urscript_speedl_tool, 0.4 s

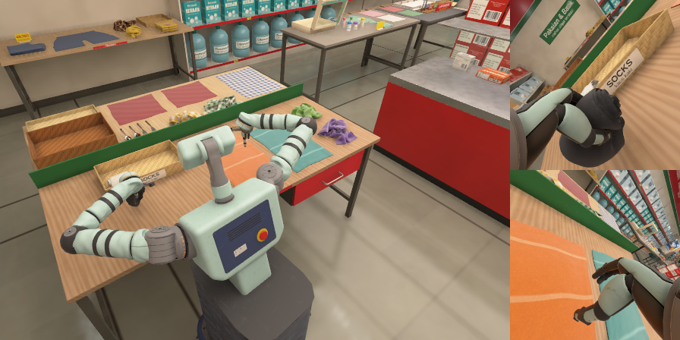R -46 912 1334, 0 100 0, 9 0 100, 59, tips 13 3 104, 18 75 106, 3 75 106. L -547 977 1008, -8 99 12, 55 15 -82, 21, tips 13 -17 104, 18 -51 106, 4 -51 105. Base. Camera 1814, 0 64 77, 100 0 0

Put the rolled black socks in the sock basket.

speedl(in_tool([0.000, 0.000, 0.000, 0.00, 0.00, 0.00]), a=5) # right
rq_move(66) # right
set_thumb([0.000, 0.000, 0.000]) # right
set_index([0.000, 0.000, 0.000]) # right
set_middle([0.000, 0.000, 0.000]) # right
speedl(in_tool([0.081, -0.112, -0.056, 0.23, 0.03, 0.12]), a=5) # left
rq_move(199) # left
set_thumb([0.000, 0.000, 0.000]) # left
set_index([0.000, 0.000, 0.000]) # left
set_middle([0.000, 0.000, 0.000]) # left
set_base([0.000, 0.000, 0.000])
